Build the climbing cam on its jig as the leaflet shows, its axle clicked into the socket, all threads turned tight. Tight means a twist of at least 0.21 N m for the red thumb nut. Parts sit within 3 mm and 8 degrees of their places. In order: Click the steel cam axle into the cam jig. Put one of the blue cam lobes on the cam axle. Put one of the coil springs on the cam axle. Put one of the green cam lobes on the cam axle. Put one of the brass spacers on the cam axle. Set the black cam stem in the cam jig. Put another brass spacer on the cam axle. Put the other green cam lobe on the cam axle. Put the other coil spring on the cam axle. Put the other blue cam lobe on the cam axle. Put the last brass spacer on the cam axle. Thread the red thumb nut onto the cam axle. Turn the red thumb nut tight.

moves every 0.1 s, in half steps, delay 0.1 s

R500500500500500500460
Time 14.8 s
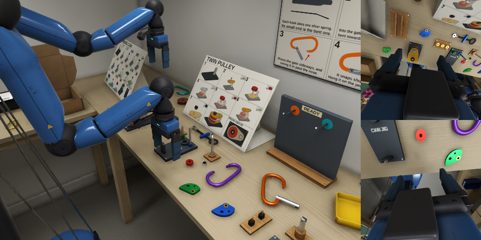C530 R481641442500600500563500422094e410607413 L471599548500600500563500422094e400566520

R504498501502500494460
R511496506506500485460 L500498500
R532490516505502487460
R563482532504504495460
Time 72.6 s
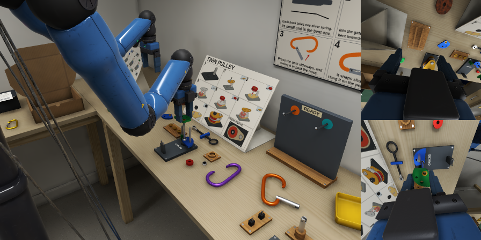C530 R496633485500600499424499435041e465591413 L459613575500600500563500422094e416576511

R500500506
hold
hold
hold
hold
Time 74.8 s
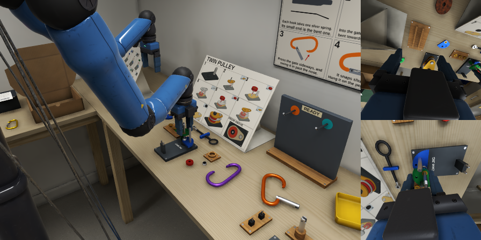C530 R496651486500600500423500436041e464591412 L459613574500600500563500422094e416576511

R498514499
hold
hold
R500498500
hold
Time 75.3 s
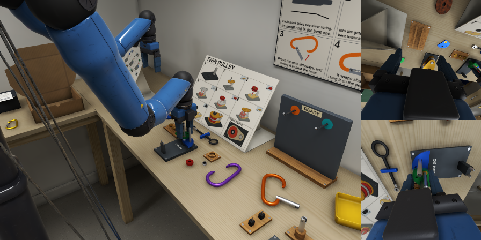C530 R496653486500600500423500436041e464591412 L459613574500600500563500422094e416576511

hold
hold
R500500500500500500510
hold
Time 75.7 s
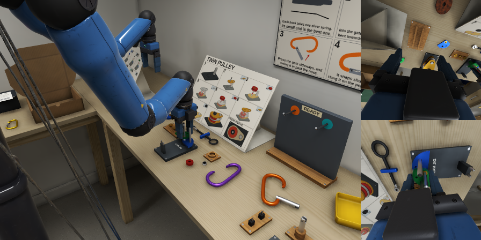C530 R496653486500600500423500436041e465591412 L459613574500600500563500422094e416576511

hold
hold
hold
hold
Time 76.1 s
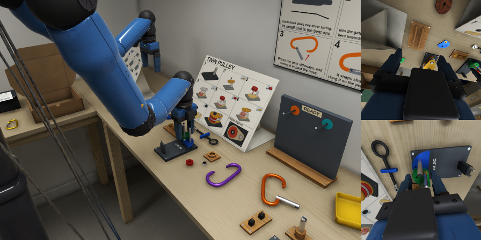C530 R496653486500600500423499436051e465591413 L459613574500600500563500422094e416576511

R499494497 L502502494500496500460
R499484497 L510506480500488500460
R501470498 L517512461500478500460
R501452498 L527520440500466500500
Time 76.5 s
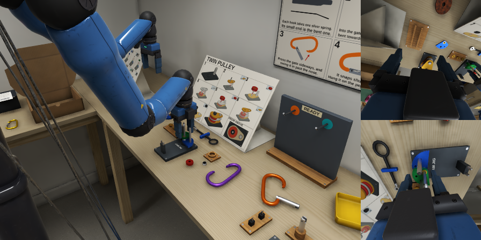C530 R496651486500600500423499436051e464591412 L460614572500600500567500426094e416577510

R501436498 L534528425500456500460
R500424500 L538530416500450500460
R502426488500498500500 L539530412500446500467
R509442459501492498500 L539532412500446500500
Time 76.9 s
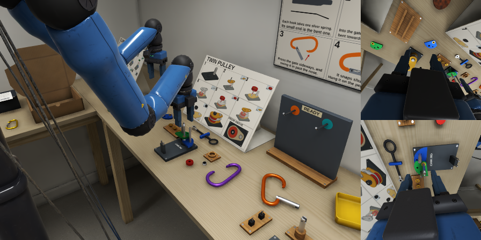C530 R496636485500600500423500436051e465591413 L468620555500600500589500453054e416583500

R517464427501484496500 L539532414500446500500
R520484407501480496500 L539532412501446498500
R523496400501478496500 L540532410499446497500
R523502398502478494500 L540532410498446499500
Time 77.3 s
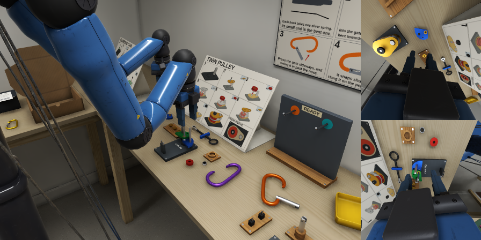C530 R500630469502600502432503427051e463595403 L476628535500600500600500493031e416589488

R523502398502478494500 L539532412500446500500
R523502398502478494500 L539532414500446500500
R524502402502478494500 L537536418498448499500
R522502408500480496500 L533550425498454499500
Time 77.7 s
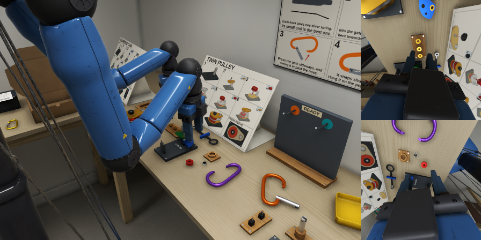C530 R505630447505600506445508417051e457600387 L485635516499600500594500534031e416591479

R517502421500484496500 L526558441501464498500
R513502443500488496500 L515556465501478498500
R509502465499492497500 L506546483498488499500
R504500484 L502532494
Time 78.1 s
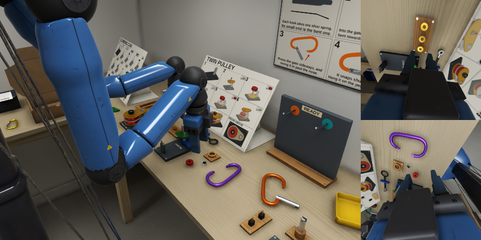C530 R509630432508599507455510411051e450601377 L490647505500600500584500554031e416592474

L503520499
L500512500
L500504500
hold
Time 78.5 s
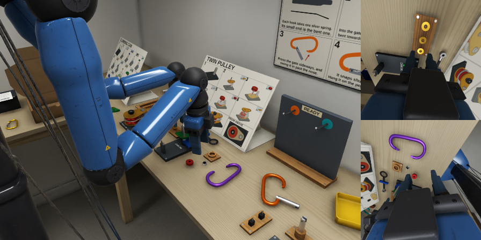C530 R509630431508599507456509411051e450601376 L490651505500600499583500555031e416592474

hold
hold
hold
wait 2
L501512498
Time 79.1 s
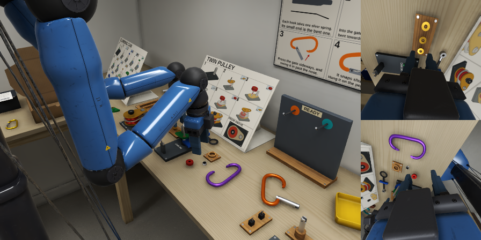C530 R509630431508599507456509411051e450601376 L490651505500600500583500555031e416592474

L501526498
L501532498
L500530500
L500524500503500499500
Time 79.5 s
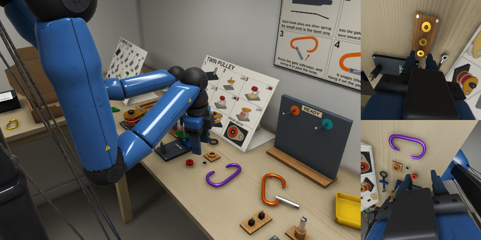C530 R509630431508599507456509411051e450601376 L490655504500600500583500555031e417592474

L500516500
L500508500500500500500
L500504500
hold
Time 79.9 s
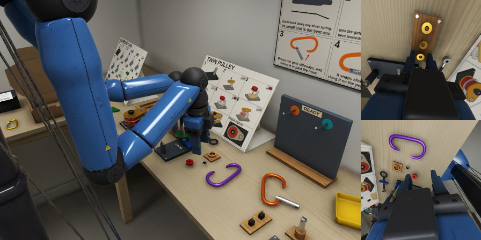C530 R509630431508599507456509411051e450601376 L490660504500600500583500555031e417592474

hold
L500500500500500500479
hold
hold
hold
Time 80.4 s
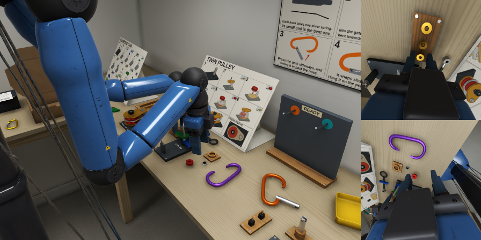C530 R509630431508599507456509411051e450601376 L490660504500600500583500555027e417592474

hold
hold
L500496500
L500482500
L500466500
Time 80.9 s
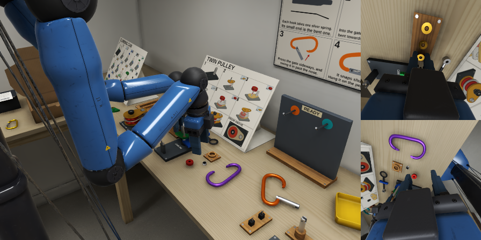C530 R509630431508599507456509411051e450601376 L490660504500600500583500555019e417592474

L498444499
L499424497
L503412486
L507412471
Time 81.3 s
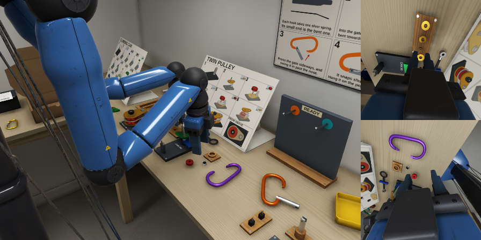C530 R509630431508599507456509411051e450601376 L490648504501600500583499555019e416593473

L515436444
L521464422
L520486424
L517496438
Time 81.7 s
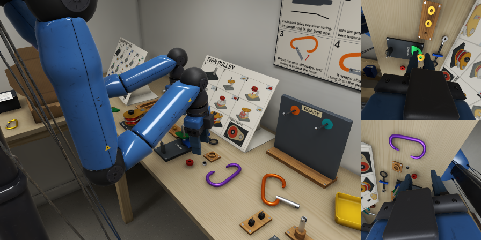C530 R509630431508599507456509411051e450601376 L493634493500600501583500555019e418592470

L509500459
L505500476
L502500488
L500500494
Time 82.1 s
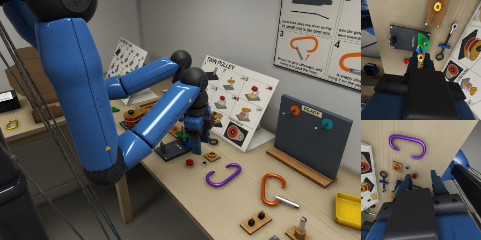C530 R509630430508599507456509411051e450601376 L496634483500600500583500555019e419592467

hold
hold
hold
hold
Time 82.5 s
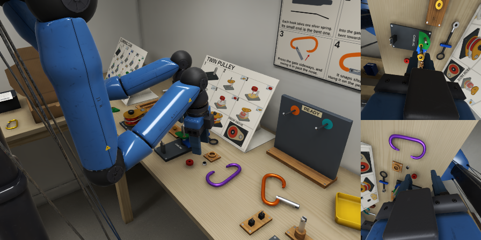C530 R509630431508599507456509411051e450601376 L496634482500600500583500555019e419592467

hold
L502504501
L502512501
L500518500
L500522500
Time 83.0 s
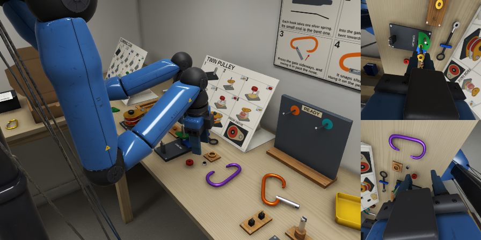C530 R509630431508599507456509411051e450601376 L496636482500600500583500555019e419592467

L500534500
L500544500
L500552500
L500552500
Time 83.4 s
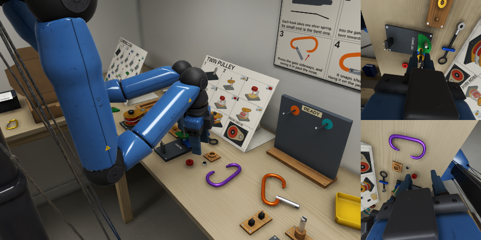C530 R509630431508599507456509411051e450601376 L496644482500600500583500555019e418593466

L500540500501500498500
L500524500
L500512500
hold
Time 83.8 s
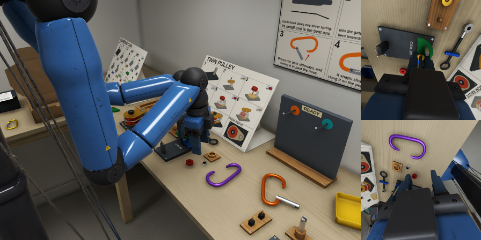C530 R509630431508599507456509411051e450601376 L496652482500600500583500555019e417593466

hold
L500500500500500500510
L500500500500500500508
hold
hold
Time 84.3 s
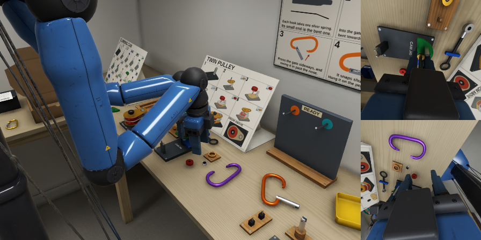C530 R509630431508599507456509411051e450601376 L496652482500600500583499555027e417593466

L500498500
L498488499
L498476499
L500460500
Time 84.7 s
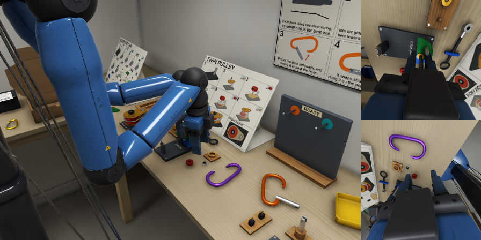C530 R509630431508599507456509411051e450601376 L496650482501600500583499555027e417593466

L500446500
L500434500
L503430503499500502497
L514454526
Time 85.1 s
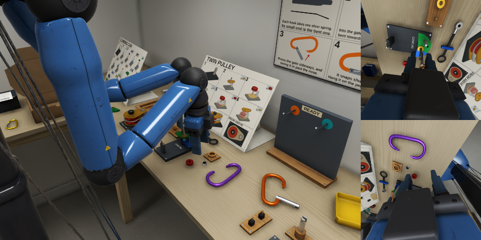C530 R509630431508599507456509411051e450601376 L496640482501600500583499555027e418593466

L523486553
L532516568
L538536570
L541546562
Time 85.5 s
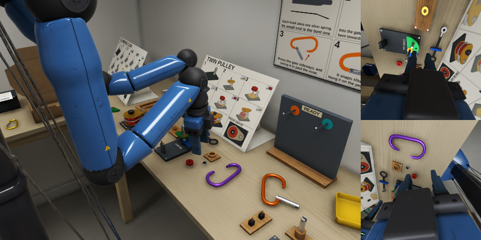C530 R509630431508599507456509411051e450601376 L502637494499600500583501555024e425589471

L543548550
L539538534
L528528521
L517518513
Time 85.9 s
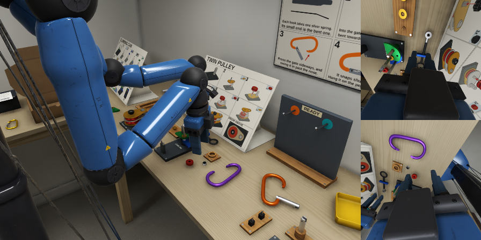C530 R509630431508599507456509411051e450601376 L510646504499600500583501555024e434581477

L511510506
L507506503
L504504501
L502502501
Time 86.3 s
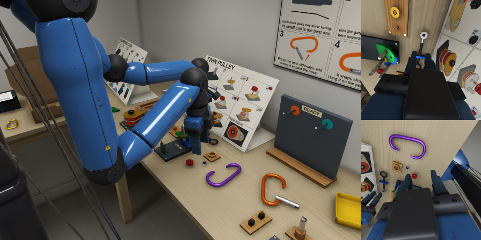C530 R509630431508599507456509411051e450601376 L512648505500600500583500555024e438578479

hold
hold
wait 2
L500518500
L499538502500502500500
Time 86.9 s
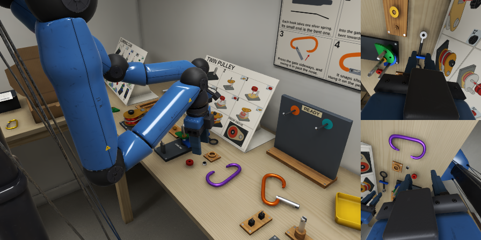C530 R509630431508599507456509411051e450601376 L513648505500600500583500555024e438578479

L499552502
L500556500
L498544499
L500526500
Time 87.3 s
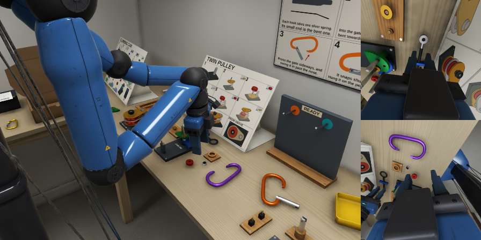C530 R509630431508599507456509411051e450601376 L512659505500600500584500555024e442574480

L500514500
L500506500501500498476
hold
hold
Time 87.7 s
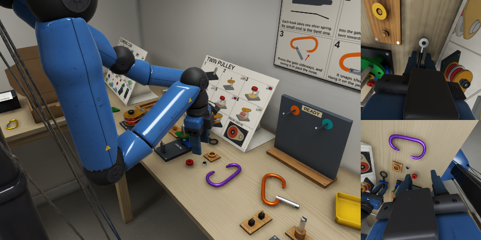C530 R509630431508599507456509411051e450601376 L513663505500600500584500555024e444572481

hold
hold
hold
L500498500
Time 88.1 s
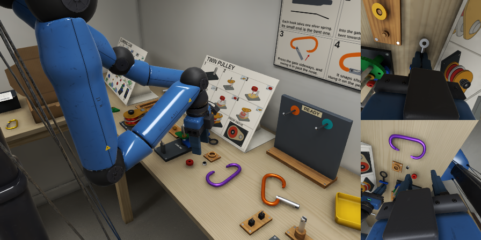C530 R509630431508599507456509411051e450601376 L512663505500600500584500555008e443572481

L500484500
L500466500
L501440498
L497418497500502500500
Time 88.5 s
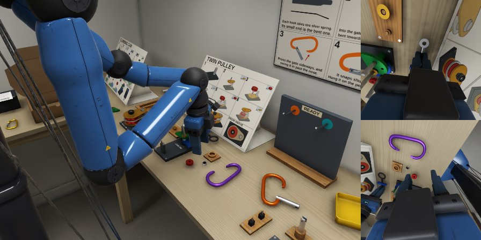C530 R509630431508599507456509411051e450601376 L513658506500600500584499555008e441575480

L492404493499512502500
L487402484499524502500
L478424473499540502500
L467454462499556502500
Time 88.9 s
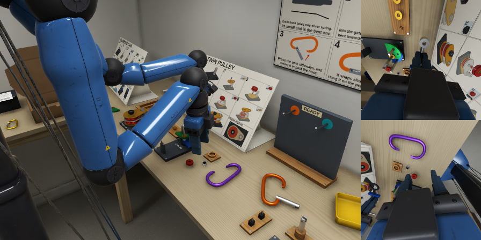C530 R509630431508599507456509411051e450601376 L511638503501600500590499543008e435580478

L464478459499562502500
L464490459499564502500
L464496459500564500500
L464500459500564500500
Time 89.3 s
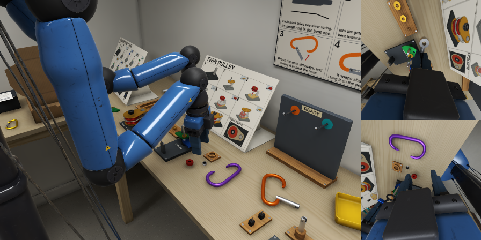C530 R509630431508599507456509411051e450601376 L503633494500600500600500497008e428587473

L464502459499564502500
L464500459499562502500
L464500459500562500500
L464500459500562500500
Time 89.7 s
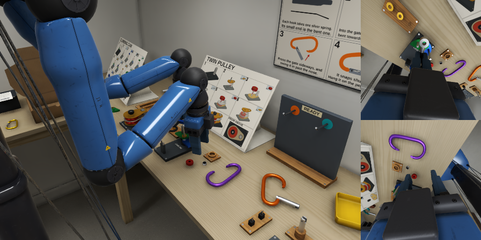C530 R509630431508599507456509411051e450601376 L496633486500600500590500456008e420592468

L468500465499556502500
L474500471499546502500
L482500478500532500500
L490500488500518500500
